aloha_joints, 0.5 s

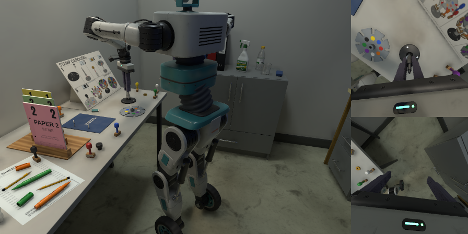R joints 105 70 -108 94 -85 85 -140, 457 -428 955, 0 0 -100, -30 -95 0, 128. L joints 94 14 -115 81 98 -66 147, 490 53 842, 0 -1 -100, 99 -13 0, 18. Torso joints 384. Base. Camera -627 837 1313, 60 -67 -44, -74 -68 2
[1.632, 0.238, -2.011, 1.415, 1.709, -1.156, 2.573, 0.14, 1.837, 1.219, -1.892, 1.632, -1.483, 1.491, -2.444, 1.00, 0.384, 0.000, 0.000, 0.000]

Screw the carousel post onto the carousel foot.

[1.612, 0.236, -2.013, 1.401, 1.701, -1.143, 2.573, 0.06, 1.836, 1.216, -1.893, 1.628, -1.482, 1.490, -2.445, 1.00, 0.384, 0.000, 0.000, 0.000]
